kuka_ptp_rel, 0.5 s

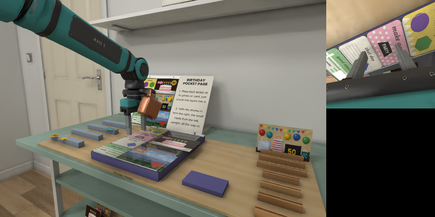R joints 17 4 106 0 69 100, 658 -180 70, 0 -1 -100, 89 -45 0, 61. Camera -8 -464 288, 95 26 -19, 26 -97 0

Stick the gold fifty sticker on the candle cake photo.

PTP_REL {A1 -10.99, A2 -3.16, A3 3.60, A4 0.15, A5 -0.51, A6 7.25}
